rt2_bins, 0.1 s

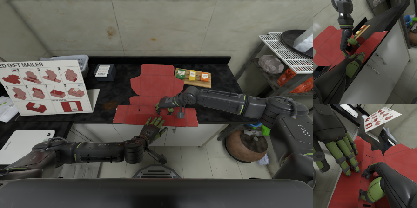R 448 -45 811, 1 3 -100, 33 94 3, 40, tips 14 20 124, 24 75 125, 6 75 125, -10 40 66, -21 40 59. L 304 11 801, 13 -4 -99, -90 42 -13, 32, tips 55 -103 74, 27 -143 97, 5 -158 96, -17 -143 100, -40 -123 85. Base. Head 0 55. Camera 91 0 1413, 57 0 -82, 0 -100 0

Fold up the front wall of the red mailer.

0 128 128 128 128 128 128 147 129 127 128 128 128 128 128 128 128 128 128 128 128 128 128 125 128 128 128 126 128 172 128 128 128 128 128 128 128 130 129 128 128 127 128 128 128 128 128 128 128 128
